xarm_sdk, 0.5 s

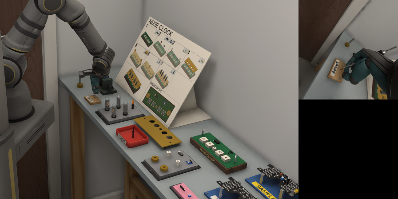R 363 -176 834, 0 0 -100, 87 50 0, 0, tips 14 30 90, 16 45 92, 6 37 57. Camera -1170 -741 1659, 87 20 -46, 25 -97 6
arm.set_servo_cartesian([362.8, -176.4, 833.7, 179.9, 0.0, 120.0])
arm.set_gripper_position(0)
arm.move_thumb(14.4, 29.5, 90.0)
arm.move_index(15.7, 44.5, 91.7)
arm.move_middle(5.6, 36.8, 57.3)

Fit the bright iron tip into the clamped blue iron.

arm.set_servo_cartesian([362.7, -176.9, 840.3, 179.9, 0.0, 120.0])
arm.move_thumb(15.4, 32.5, 88.9)
arm.move_index(15.9, 42.0, 90.4)
arm.move_middle(5.6, 36.7, 56.7)
